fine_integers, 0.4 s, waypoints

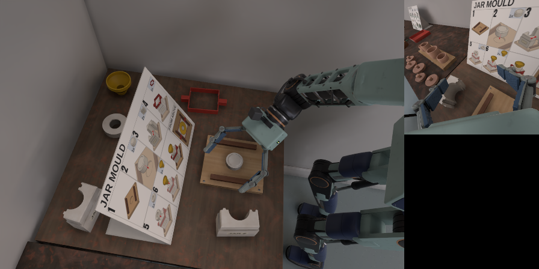R 504 252 178, 38 73 -57, 88 -47 0, 130. Base. Camera 453 578 893, 18 -48 -86, -91 -41 4
50358,25198,17835,-20743,-12510,-10877,13049,0,0,0

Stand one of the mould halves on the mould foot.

47322,27173,16673,-16930,-16171,-8711,13048,-13,-6,0
